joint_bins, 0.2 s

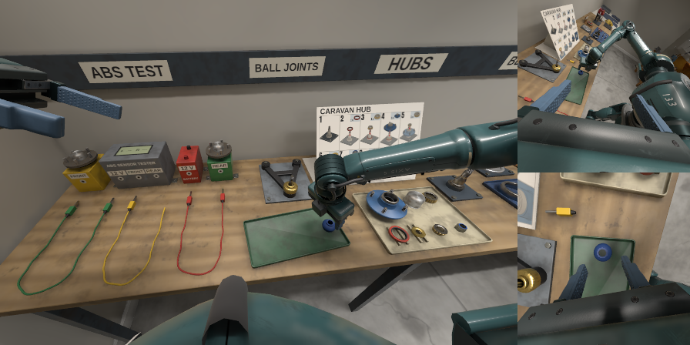R joints 101 46 -123 117 -107 78 141, 409 -252 80, 11 -29 -95, -92 -39 1, 60. L joints 54 52 -10 113 -50 89 -8, 354 173 438, -5 -91 -40, -95 -8 30, 110. Torso joints 443. Base. Camera 112 -10 538, 74 -9 -66, -12 -99 0

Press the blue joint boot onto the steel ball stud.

119 128 125 121 119 121 127 140 128 128 128 128 128 128 128 255 128 128 128 128
